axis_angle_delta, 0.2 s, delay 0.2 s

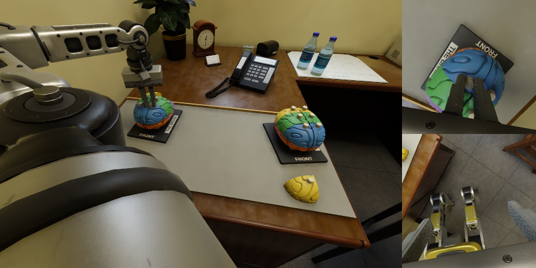R 299 -165 1103, 0 0 -100, 0 -100 0, 110. L 231 567 894, 0 0 -100, -89 46 0, 14. Base. Head 54 45. Camera 87 66 1233, 41 58 -71, 81 -58 0

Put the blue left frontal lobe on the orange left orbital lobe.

right position: 0.0 0.0 0.0
left position: 0.0 0.0 -0.5; gripper: 0.0
base: 0.0 0.0 0.0
